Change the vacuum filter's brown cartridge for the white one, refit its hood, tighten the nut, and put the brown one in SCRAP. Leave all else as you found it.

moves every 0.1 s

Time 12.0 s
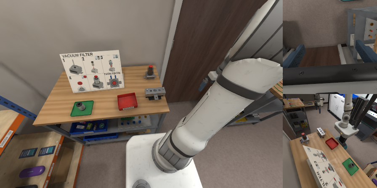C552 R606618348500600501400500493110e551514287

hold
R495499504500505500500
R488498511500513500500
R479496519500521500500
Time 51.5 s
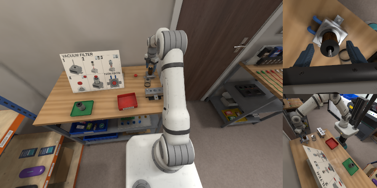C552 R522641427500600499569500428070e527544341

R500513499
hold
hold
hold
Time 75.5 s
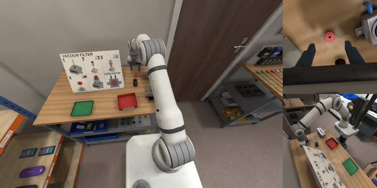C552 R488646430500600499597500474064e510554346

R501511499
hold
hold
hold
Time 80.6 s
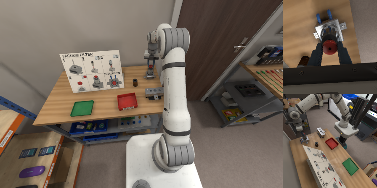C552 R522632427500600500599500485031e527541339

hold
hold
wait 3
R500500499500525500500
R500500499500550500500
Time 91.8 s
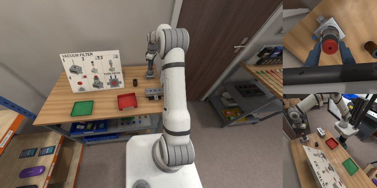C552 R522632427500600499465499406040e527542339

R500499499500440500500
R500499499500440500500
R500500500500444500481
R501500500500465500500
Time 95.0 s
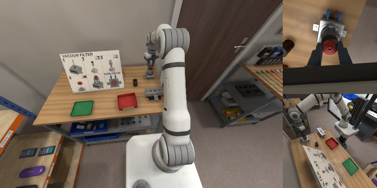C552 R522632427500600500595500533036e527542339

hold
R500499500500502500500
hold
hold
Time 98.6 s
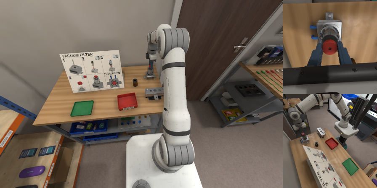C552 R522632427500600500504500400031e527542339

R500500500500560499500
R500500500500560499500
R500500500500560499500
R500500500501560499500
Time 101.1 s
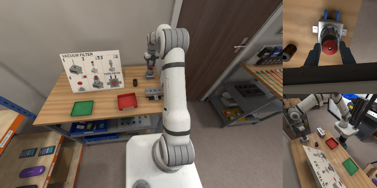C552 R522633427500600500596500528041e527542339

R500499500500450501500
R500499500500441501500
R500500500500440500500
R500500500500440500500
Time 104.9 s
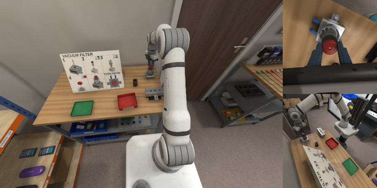C552 R522633427500600500545500411031e527542339

R500500500500555500500
R500500500500555499500
R500500500500555499500
R500500500501555499500
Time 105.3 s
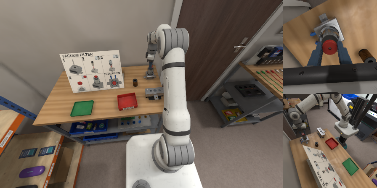C552 R522633427500600500465500406031e527542339

R500500500501555499500
R500500500501555499500
R500500500501555499500
R500500500501555499500
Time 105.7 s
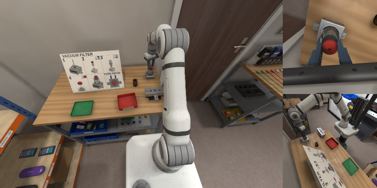C552 R522633427500600499408500462031e527542339

R500500500501555499500
R500500500500555499500
R500500500500554499500
R500500500500554499500
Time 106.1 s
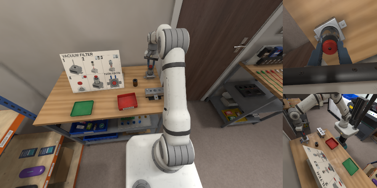C552 R522633427499600500405499532031e527542339

R500500500500555499500
R500500500500555499500
R500500500500555499500
R500500500500555499500
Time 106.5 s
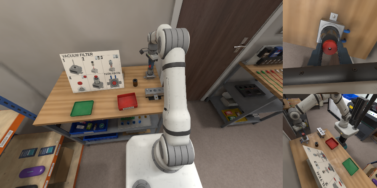C552 R522633427499600500468500595031e527542339

R500500500500551499500
R500500500500545499500
R500500500500539499500
R500500500500533500500
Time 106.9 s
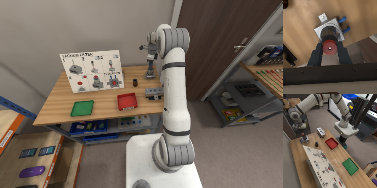C552 R522633427500600500535500594031e527542339

R500500500500527500500
R500500500500523500500
R500500500500519500500
R500500500500514500500
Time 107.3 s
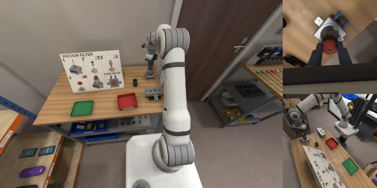C552 R522633427500600500564500577031e527542339

R500500500500508500500
hold
hold
R500500500500501500515
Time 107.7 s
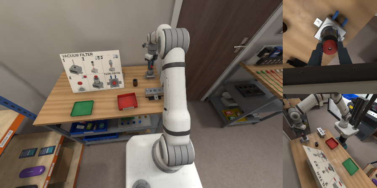C552 R522633427500600500569500573031e527542339

hold
hold
hold
R500498500
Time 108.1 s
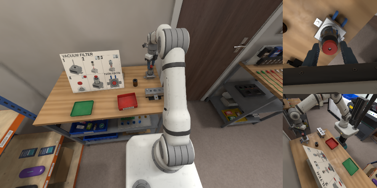C552 R522633427500600500569500572046e527542339

R500489500
R498478498500499500500
R491469492500495500500
R482468485500489500524
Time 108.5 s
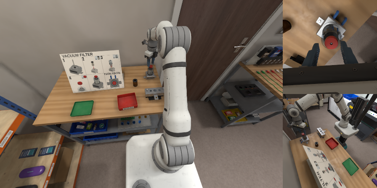C552 R520625426500600500567500574046e526539336

R471480477500479500500
R463494471500469500500
R459501469500465500500
R460504468500464500500
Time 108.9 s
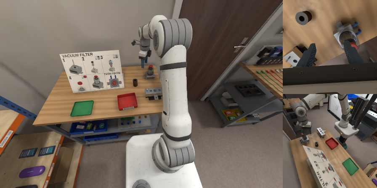C552 R507620416500600501538500592061e521532327

R462511469499464500500
R465520472499464500500
R473529480499469500500
R483534486499475501500
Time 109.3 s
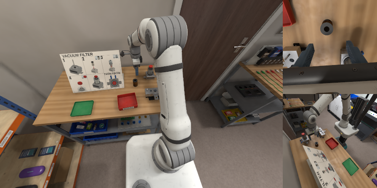C552 R490628404500600500481500598070e514529323

R492531493500486501500
R496522497
R499511499500500500500
hold
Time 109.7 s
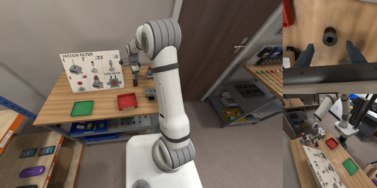C552 R487638402500600500469500595070e512532325

hold
hold
R500507500500500500488
R500515500
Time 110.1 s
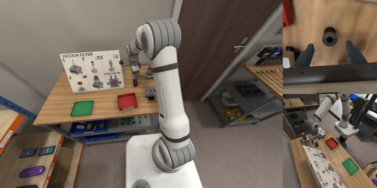C552 R487639402500600500469500595070e512532326

R500522500
R500525500
R500523500
R500520500
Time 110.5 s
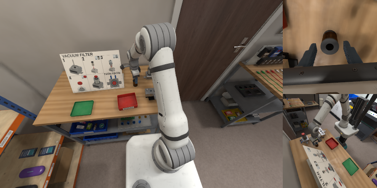C552 R488649402500600500469500595058e511536330

R500513500
R500509500
hold
hold
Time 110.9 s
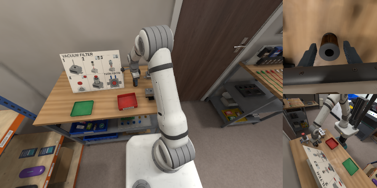C552 R487654402500600500469500595058e510538332

R500499499500500500472
hold
hold
hold
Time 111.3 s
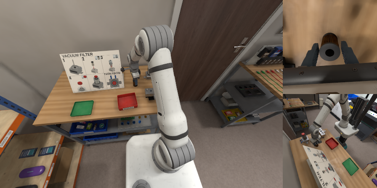C552 R487654402500600500469500595048e510537331

hold
hold
hold
hold
R500488500
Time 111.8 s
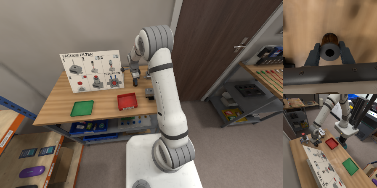C552 R487653402500600500469500595039e510537331

R500475500
R500462498
R498455493
R493459477
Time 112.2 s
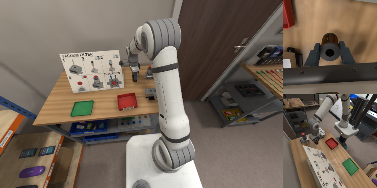C552 R487636399500600500469500595039e512531324

R489469459
R486484446
R485495442
R484501441
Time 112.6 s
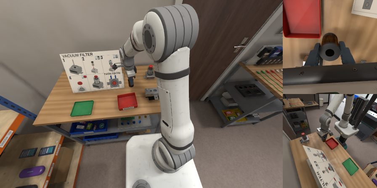C552 R481631380500600501469499595039e513521308

R484503441
R487508448
R489513458
R493517474
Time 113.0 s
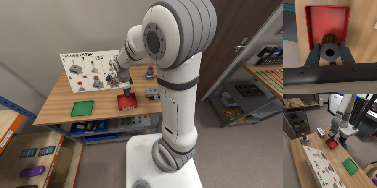C552 R474635356500600500469500595039e513517296

R496517487
R499511495
hold
hold
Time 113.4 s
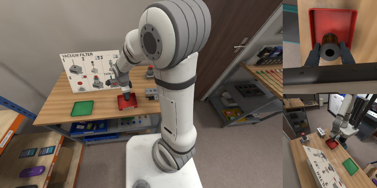C552 R473639354500600500469500595039e512517297

hold
R492503500
R485507499
R482514499
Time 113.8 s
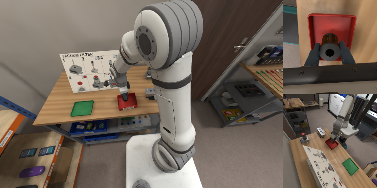C552 R469641354500600500469500595039e510518298

R485520499
R491523499
R496523499
R500518499
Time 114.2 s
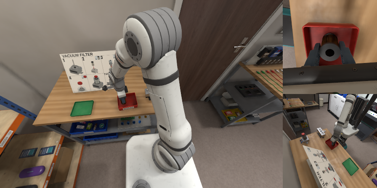C552 R466651354500600500469500595039e503522303

R500511500
R500505500
R500501500
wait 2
R500500500500500500517
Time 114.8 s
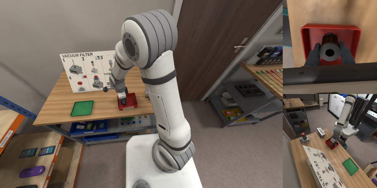C552 R466653354500600500469500595039e502523305

hold
hold
hold
hold
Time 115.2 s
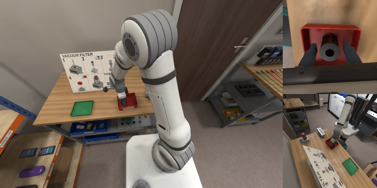C552 R466653354500600500469500595056e502523305

hold
R500494500
R500485500
R500474500500500500524
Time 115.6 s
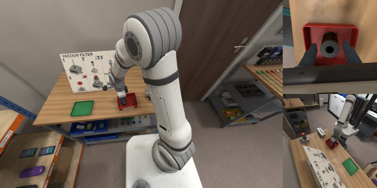C552 R466648354500600500469500595056e504522303

R501464500
R503456496
R508451491
R514453482
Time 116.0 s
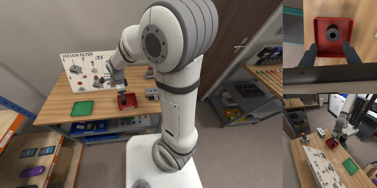C552 R468629351500600500469500595060e512516293

R522461473500500500500
R525471468
R525479469
R520487475
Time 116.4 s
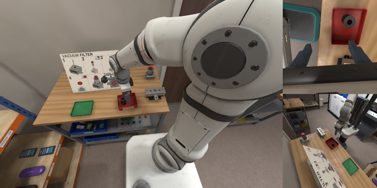C552 R478617338499600500469499595080e525511275

R515491482
R509495489
hold
hold
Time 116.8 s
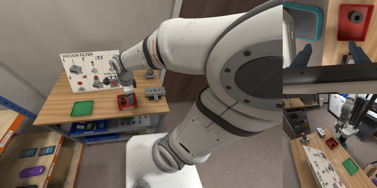C552 R481615334500600500469500595080e530510269

hold
R500499500
hold
hold
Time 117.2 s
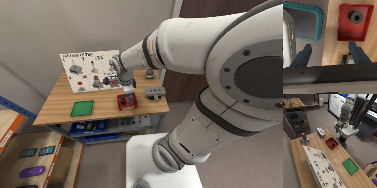C552 R481615334500600500469500595080e530510269

hold
hold
hold
hold
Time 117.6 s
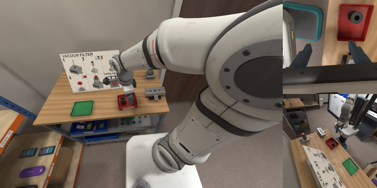C552 R481615334500600500469500595080e530510269

hold
hold
hold
hold
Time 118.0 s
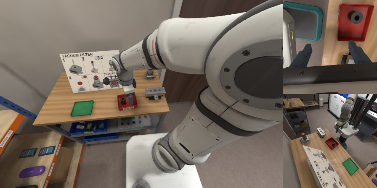C552 R481615334500600500469500595080e530510269

done
